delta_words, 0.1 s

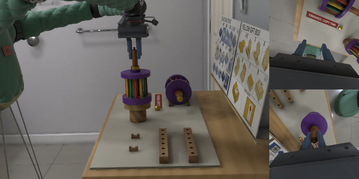R -12 236 1404, 0 100 0, -97 0 23, 20. L 7 269 1703, 0 100 0, 4 0 -100, 53. Camera 509, -1 26 97, 100 5 0

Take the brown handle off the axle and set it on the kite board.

R down 1 close 19 L right 0
